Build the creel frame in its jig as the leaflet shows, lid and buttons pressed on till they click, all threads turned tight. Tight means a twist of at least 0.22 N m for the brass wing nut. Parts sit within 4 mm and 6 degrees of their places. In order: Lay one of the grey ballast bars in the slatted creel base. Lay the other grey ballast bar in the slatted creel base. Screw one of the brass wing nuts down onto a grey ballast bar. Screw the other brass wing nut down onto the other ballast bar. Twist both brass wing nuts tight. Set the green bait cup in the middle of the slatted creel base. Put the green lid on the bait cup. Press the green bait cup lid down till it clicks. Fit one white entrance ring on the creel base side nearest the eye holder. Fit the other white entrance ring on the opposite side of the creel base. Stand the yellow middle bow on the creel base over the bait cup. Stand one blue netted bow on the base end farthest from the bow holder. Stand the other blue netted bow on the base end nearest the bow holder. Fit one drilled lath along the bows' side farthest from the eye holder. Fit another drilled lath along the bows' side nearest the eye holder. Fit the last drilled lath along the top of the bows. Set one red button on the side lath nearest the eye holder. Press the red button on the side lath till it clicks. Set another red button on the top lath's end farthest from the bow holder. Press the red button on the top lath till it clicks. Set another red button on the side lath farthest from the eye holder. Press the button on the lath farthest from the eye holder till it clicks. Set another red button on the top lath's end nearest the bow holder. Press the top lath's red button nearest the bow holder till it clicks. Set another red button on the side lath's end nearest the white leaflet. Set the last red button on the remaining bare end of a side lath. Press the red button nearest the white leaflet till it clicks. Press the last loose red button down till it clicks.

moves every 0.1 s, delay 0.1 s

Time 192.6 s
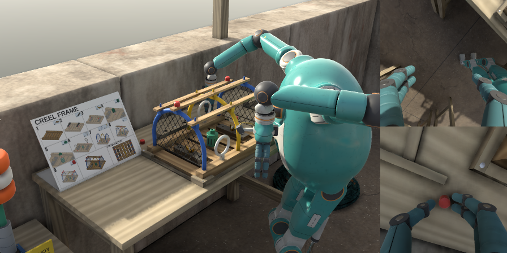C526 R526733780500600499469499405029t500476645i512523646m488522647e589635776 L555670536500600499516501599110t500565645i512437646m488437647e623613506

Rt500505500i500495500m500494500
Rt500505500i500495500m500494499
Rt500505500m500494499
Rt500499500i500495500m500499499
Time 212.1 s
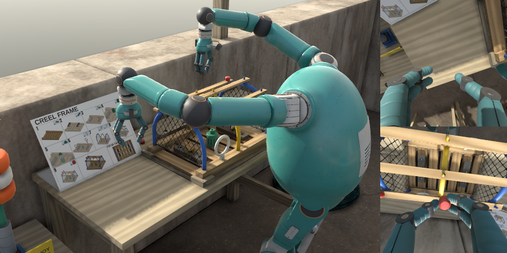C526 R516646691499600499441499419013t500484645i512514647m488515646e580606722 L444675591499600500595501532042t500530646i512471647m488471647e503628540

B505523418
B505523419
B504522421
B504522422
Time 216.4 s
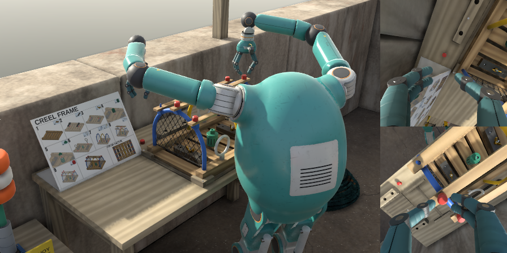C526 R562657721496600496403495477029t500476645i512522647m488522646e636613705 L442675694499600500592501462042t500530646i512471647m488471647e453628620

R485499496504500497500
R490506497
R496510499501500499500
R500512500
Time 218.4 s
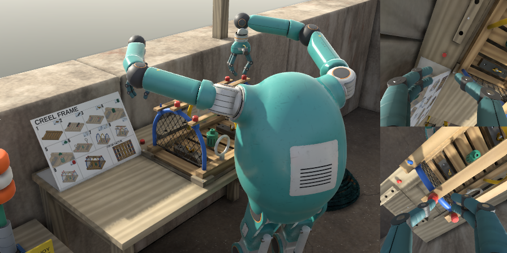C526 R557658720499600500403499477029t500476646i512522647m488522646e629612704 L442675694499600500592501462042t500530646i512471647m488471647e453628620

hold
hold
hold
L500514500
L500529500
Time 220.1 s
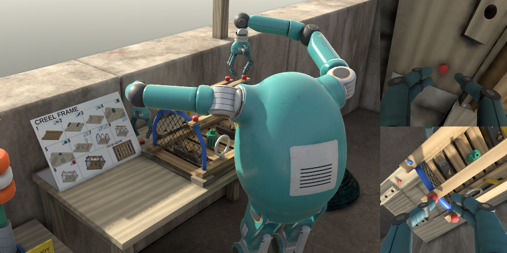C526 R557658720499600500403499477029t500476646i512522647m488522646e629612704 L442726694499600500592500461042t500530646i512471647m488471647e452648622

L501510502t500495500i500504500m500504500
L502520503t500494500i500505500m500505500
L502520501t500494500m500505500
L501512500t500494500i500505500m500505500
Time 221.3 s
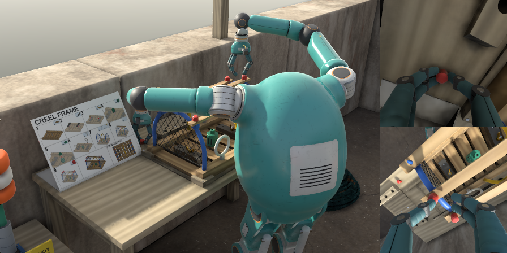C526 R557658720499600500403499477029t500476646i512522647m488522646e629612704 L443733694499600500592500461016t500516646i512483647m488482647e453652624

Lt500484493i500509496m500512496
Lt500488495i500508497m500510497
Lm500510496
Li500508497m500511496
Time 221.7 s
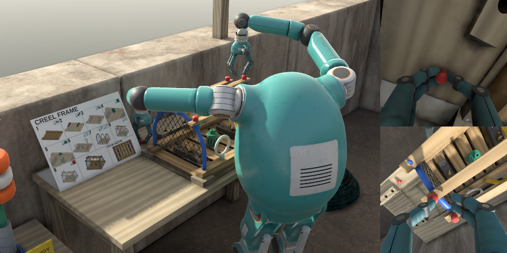C526 R557658720499600500403499477029t500476646i512522647m488522646e629613704 L443733694499600500592500461013t500514645i512484646m488483647e453652624

R501498501t500496500i500504500m500504501 L500498500
R506487502t500494500i500507500m500507501e505490497 L500486499
R515477503500501500500i500506500m500506500 L502471496
R535486507500503500500 L507458490
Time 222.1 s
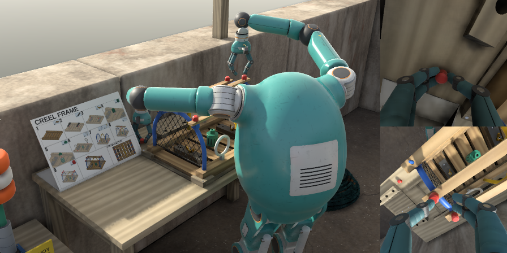C526 R558656721499600500403499477035t500473646i512525647m488525647e629611704 L443731694499600500592500461013t500514645i512484646m488483647e453651624

R552506511499505500500 L513451484e493469480
R555526512499506500500 L516448482499500499500t500488495i500509497
R549538511500505500500 L516447481t500486494i500510496m500512495
R543546509500505500500 L514449480t500485493i500511496m500513495
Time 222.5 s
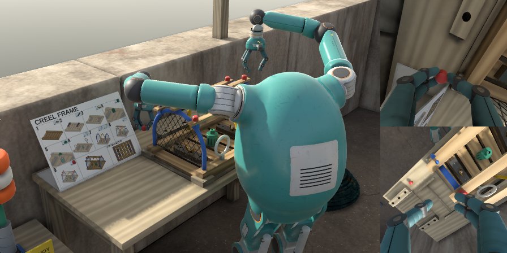C526 R577657725499600500401499484042t500470646i512529647m488528646e648612705 L448710688499600500592501460013t500514645i512484646m488483647e450639615

R540547508500505500500e540519498 L514448480t500484493i500512496m500514495
R540548508500505500500e537518495 L516448479
R541548508500505500500e534520494 L517449479
R541548509500505500500e532519492 L517449478
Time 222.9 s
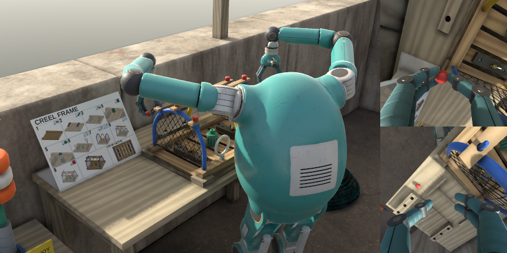C526 R595678729499600500400499491042t500470646i512529647m488529646e666621704 L454688679500600499592500460012t500513645i512485646m488483647e449628605

R540549508499504500500 L519454475
R540548508500504500500 L520454474
R540549508500504500500 L520458473
R538550508500504500500 L518473477
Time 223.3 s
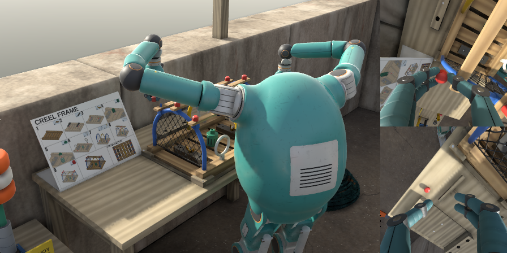C526 R613699733499600499400499498042t500470646i512529647m488529646e680630700 L463666668500600500592500460012t500513645i512485646m488483647e450620596

R534550508500503499500 L514489483
R524545506500502499500e508515496 L507498491t500487495i500509497m500512496
R513535503 Lt500489495i500508497m500510496
R505519501 L499500500
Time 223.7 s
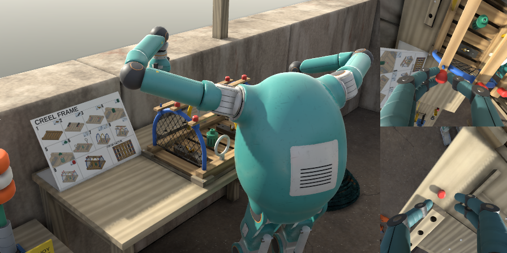C526 R627720736499600499400499503042t500470646i512529647m488529646e686638697 L469659660500600499592500460012t500514645i512485646m488483647e452617590

R501506500
R500500500 Lt500489496
hold
hold
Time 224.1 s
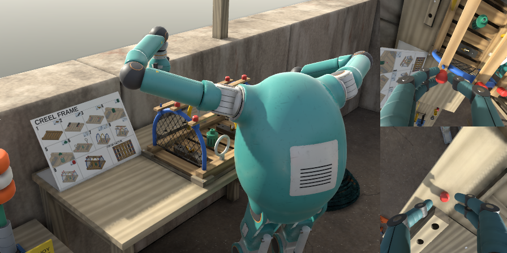C526 R629725736499600499400500503042t500470646i512529647m488529646e686640697 L469659660500600499592500460013t500514645i512485646m488483646e452617590

hold
hold
R500499500
hold
hold
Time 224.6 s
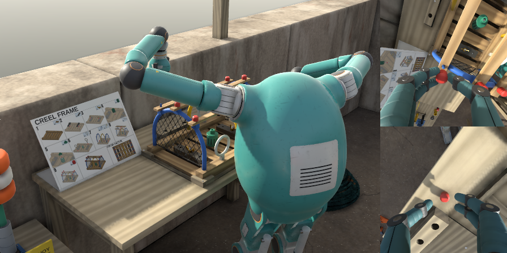C526 R629725736500600499400500503042t500470646i512529647m488529646e687640697 L469659660500600499592500460013t500514646i512485646m488484646e452617590

hold
R500511500t500506499i500495500m500496500 L502512499502500500500
R499520500 L503523497503500501500
R499520500t500506500i500495500m500496500 L502523497
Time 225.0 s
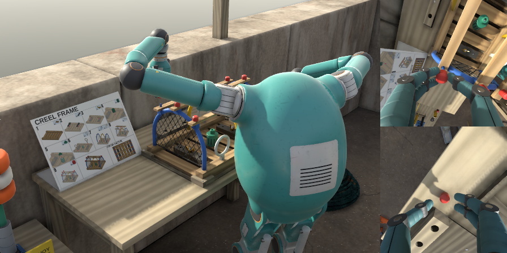C526 R629728736500600499400500503037t500473646i512527647m488527646e686641697 L469662660500600501592501460013t500514646i512485646m488484646e452617589

R500513500501500501500t500505500i500495500m500496500 L501518499501500500500
R500507500t500505500i500495500m500496500 L500515500
R500502500500500500500t500505500i500495500m500496500 L500512500
R500500500t500505500i500495500m500496500 L500507500
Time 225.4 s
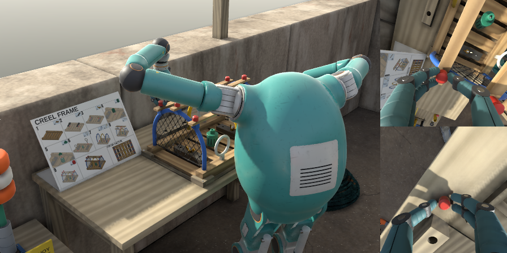C526 R628733736499600500400499503025t500479645i512521647m488522646e686644698 L469670660499600502592502460013t500514646i512485646m488484646e452618586

Rt500505500i500495500m500496500
Rt500505500i500495500m500496500 Lt500487495i500509497m500511497
Rt500505500i500495500m500496500 Lt500485493i500510496m500512496
Rt500499500i500499500m500499500 Lt500484493i500511496m500513496
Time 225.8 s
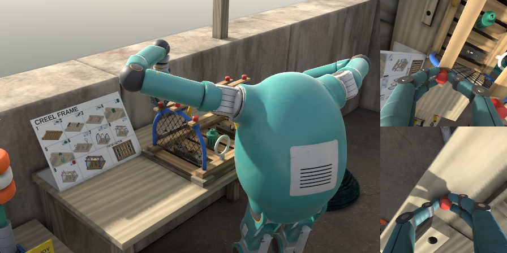C526 R628733736499600500400499503016t500484646i512516647m488518646e685644698 L469671660499600502592502460013t500514646i512485646m488484646e452618586

Rt500506498i500495498m500496499
Rt500512494i500491496m500492497
Rt500517492i500488495m500488496 Lm500514495
Rt500515493
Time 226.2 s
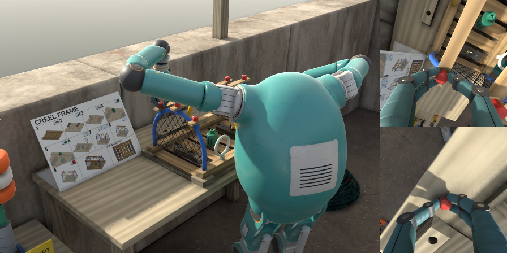C526 R628733736499600500400499503013t500486645i512515646m488517646e685644698 L469671660499600502592502460012t500513645i512485646m488483646e452618586

Ri500488496m500488496
Lt500488495i500509497m500510497
Lt500496499i500503499m500504499
L500502500t500501500i500499500m500499500
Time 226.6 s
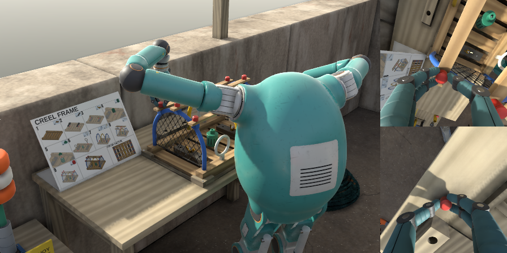C526 R628733736499600500400499503012t500487644i512514646m488517646e685644698 L469671660499600502592502460012t500514645i512485646m488483646e452618586

Lt500502500i500498500m500498500
L500501500t500503500i500497500m500497500
L500500500t500504500i500496500m500496500
L500498500t500508500i500493500m500494500
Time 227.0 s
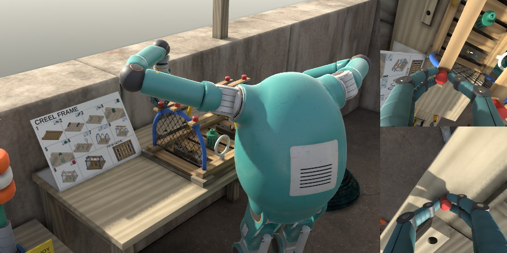C526 R628733736499600500400499503012t500487644i512514646m488517646e685645698 L469671660499600502592502460018t500517646i512482646m488481647e452618586

L500491500t500506500i500496500m500496500
L499485500i500498500m500499500
L495484502
L491486504499500499500
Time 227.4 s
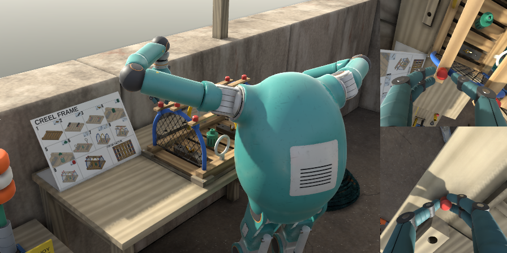C526 R628733736499600500400499503012t500487644i512514646m488517646e685644698 L469667660499600502592502460029t500523646i512477646m488477647e452618586

L487492506
L486499506499500500500
L490506504
L496511501
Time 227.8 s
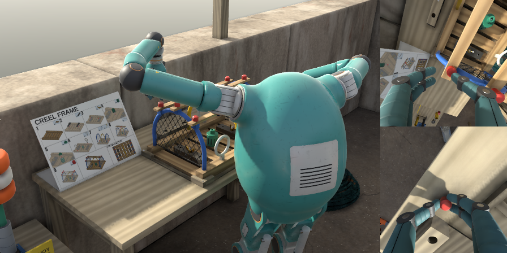C526 R628733736499600500400499503012t500487644i512514646m488517646e685644698 L464664662500600501592500460029t500523646i512477646m488477647e451618589

L500513500
L500513500
L499517500499500500500
Rm500487495 L498519500t500503502
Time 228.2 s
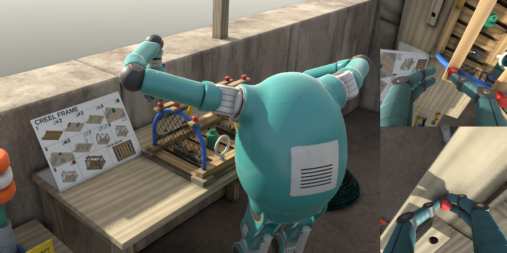C526 R629733736499600500400499503012t500487644i512514646m488517646e685644698 L464667662501600501592500460026t500521644i512477646m488477647e451619589

L497519501t500505503
L497517501t500506504
L496507501t500508505
L496498501
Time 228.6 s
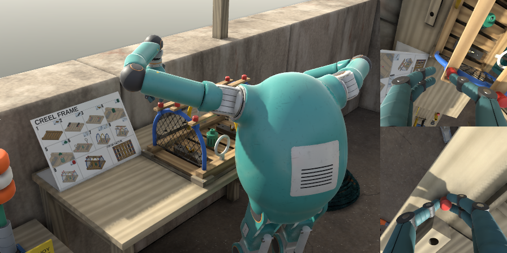C526 R629734736499600499400499503012t500486644i512514646m488517646e685645698 L464667662502600500592498460025t500519643i512477646m488477647e451619589

L498497500t500508504
Lt500506503
hold
Lt500503501
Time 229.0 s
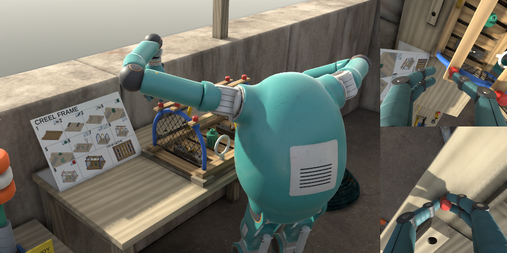C526 R628733736499600500400499503012t500486644i512514646m488517646e685645698 L463666662501600500592499460032t500526647i512477646m488477647e451619589

R500497500 L499499500t500505500i500497500m500497500
R498484499 L494488498t500509498i500489500m500489500
R494468497 L487476494t500515498i500481500m500481500
R484455490e499477500 L471474485t500521498i500475500m500475500
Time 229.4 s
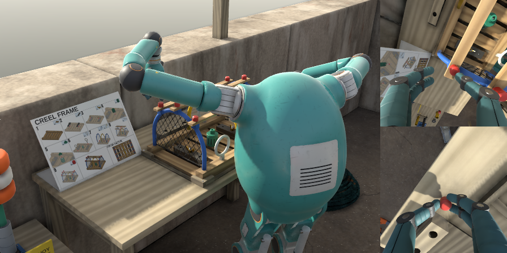C526 R628728736499600500400499503012t500486644i512514646m488517646e686643698 L462662661500600500592500460045t500533647i512471647m488471647e451618589

R475450483e495475502 L456479478t500523499i500474500m500474500
R470449480e491477503 L448482475499499501500
R468448479 L450484476
R468449480 L460493481
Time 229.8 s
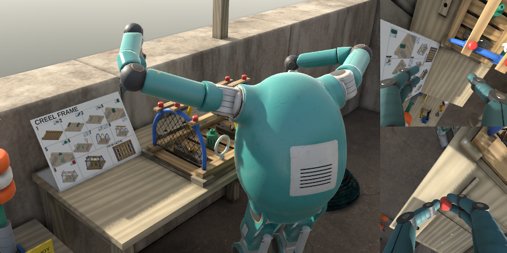C526 R617706728499600500400499503012t500486644i512514646m488517646e685633698 L443653652500600500592500461096t500557646i512444647m488444647e453616582

R469451480 L473504486
R468449480 L485505493
R468448479 L495502498
R468450479e474474505
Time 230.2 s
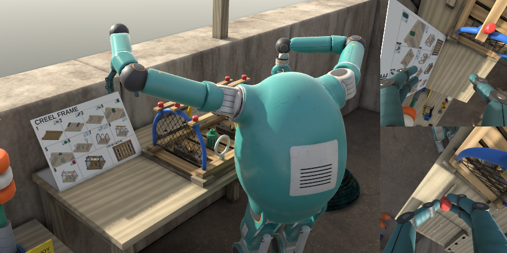C526 R603683719499600500400499503012t500486644i512514646m488517646e677624700 L433653647500600500592500461099t500559646i512442647m488442647e454615578

R467450479e470473504
R466451478e468475503
R466456478e467476501
R471477481
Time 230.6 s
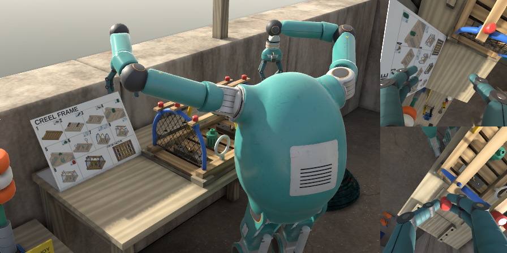C526 R588661709499600500400499503012t500486644i512514646m488517646e665613702 L433653647500600500592500461099t500559646i512442647m488442647e454615578

R479497486t500513495i500488495
R489505494500501500500
hold
hold
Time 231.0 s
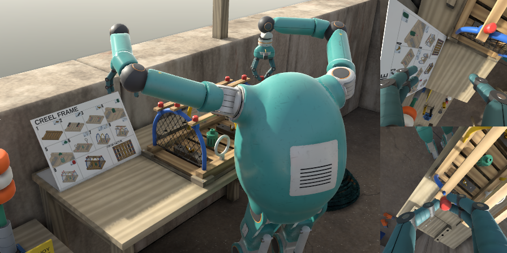C526 R581659704499600500400499504012t500486645i512513646m488517646e655609703 L433653647500600500592500461099t500559646i512442647m488442647e454615579

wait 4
R500501500
hold
hold
hold
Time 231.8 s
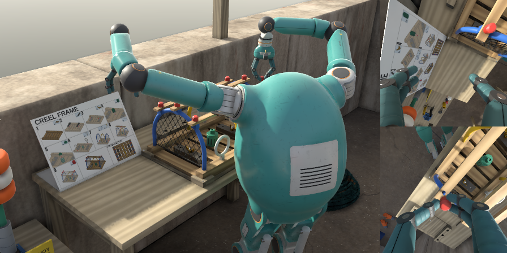C526 R581659704499600500400499504012t500486645i512513646m488517646e655609703 L433653647500600500592500461099t500559646i512442647m488442647e454615579

R502512499499500502500
R503523499498499503500
R502524499
R501518500500500501500
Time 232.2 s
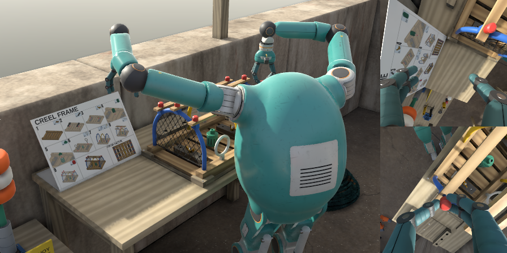C526 R581665704496600498400497503012t500486645i512513646m488517646e657612704 L433653647500600500592500461099t500559646i512442647m488442647e454615579

R500515499
R500512500
R500507500
hold
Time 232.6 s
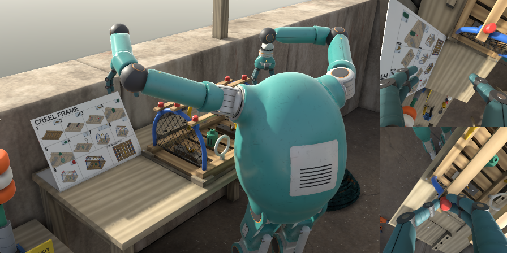C526 R581671704496600498400496503012t500486645i512513646m488516646e658616705 L433653647500600500592500461099t500559646i512442647m488442647e454615579

Rt500514494i500490496
hold
Rt500511496i500492497m500491497
R500502500t500504499i500497499m500497499
Rt500499500i500501500m500501500
Rt500498500i500502500m500502500
Rt500497500i500503500m500503500
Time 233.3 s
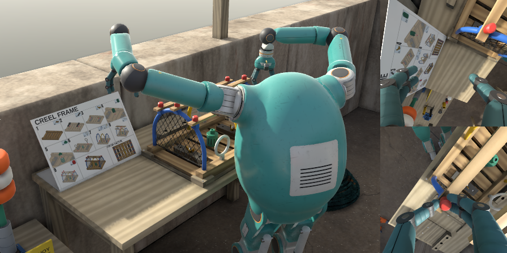C526 R581671704496600498400496503015t500484645i512515646m488518646e658616705 L433653647500600500592500461099t500559646i512442647m488442647e454615579

R500501500t500496500i500504500m500504500
R500498500t500493500i500507500m500506500
R500490500m500504500
R499484500m500501500
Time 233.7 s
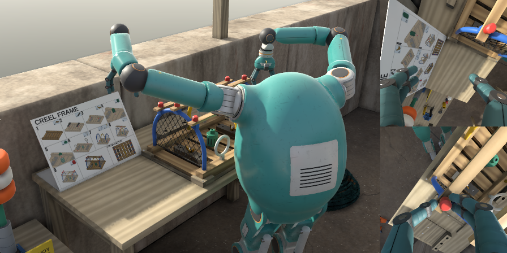C526 R581671704496600498400496503026t500479645i512520646m488523646e658616705 L433653647500600500592500461099t500559646i512442647m488442647e454615579

R495483500500500499500
R490486501501500498500
R485492502501500498500e482491500
R484499501501500498500
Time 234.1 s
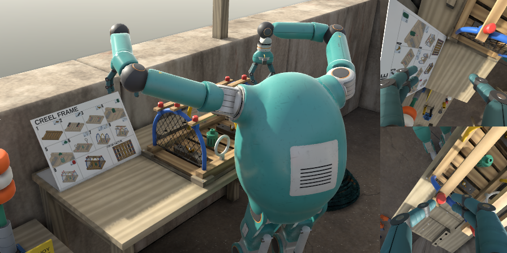C526 R578664704497600499400497503029t500476645i512523646m488523646e655613704 L433653647500600500592500461099t500559646i512442647m488442647e454615579

R490506501
R497510501
R500513500
R500513500
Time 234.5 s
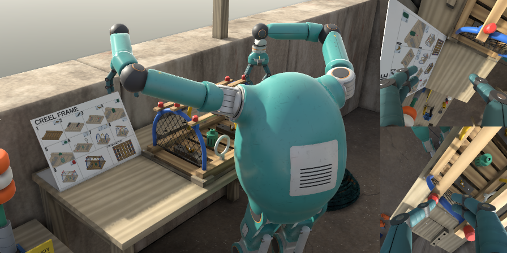C526 R575666705499600500400499503029t500477645i512523646m488523646e650612705 L433653647500600500592500461099t500559646i512442647m488442647e454615579

R500516500t500499501m500500501
R500518501500500500500
R499518502t500497503
R499517502t500496504
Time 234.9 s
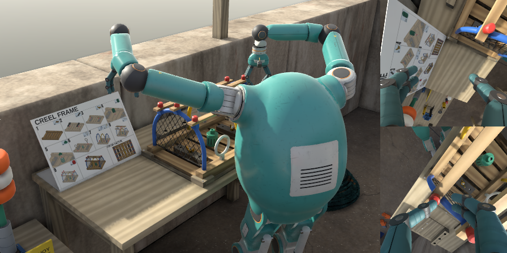C526 R575667704500600501400500503027t500479643i512523646m488523647e649613705 L433653647500600500592500461099t500559646i512442647m488442647e454615579

R499507502t500495505
R499498502
R500497501t500495504
R501498500t500496502
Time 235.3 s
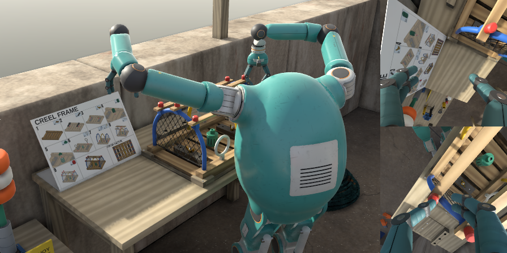C526 R574666705501600500400501503030t500476647i512523646m488523647e648613705 L433653647500600500592500461099t500559646i512442647m488442647e454615579

hold
hold
Rt500502499
R503494500t500497498i500506501m500505500
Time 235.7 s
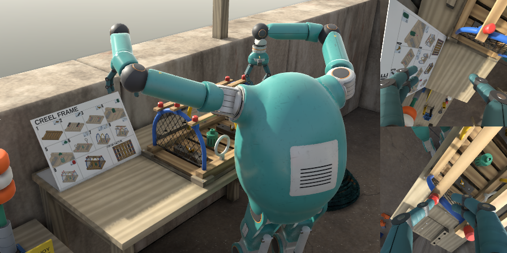C526 R575666704499600500400499503033t500473648i512523646m488523647e649612705 L433653647500600500592500461099t500559646i512442647m488442647e454615578

R510481499t500488498i500514501m500514500
R524474497t500480499i500522501m500522500
R544476495t500475499i500526499m500526499e542488486
R557480494t500477499i500523499m500523499e555492481
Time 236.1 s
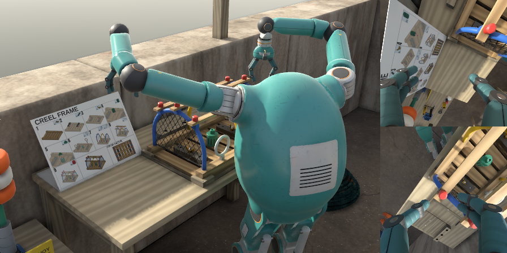C526 R582658704499600500400499503062t500460646i512539648m488539647e655610703 L433653647500600500592500461099t500559646i512442647m488442647e454615578

R562481493e558496476
R556488493e551500476
R543499495t500498500m500503500
R526506497
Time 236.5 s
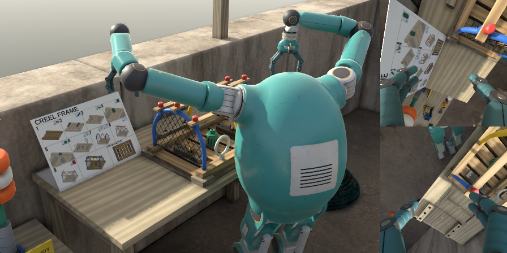C526 R608651701498600501400498503099t500441645i512557647m488557646e679607693 L433653647500600500592500461099t500559646i512442647m488442647e454615578

R511504499
hold
hold
R500500500
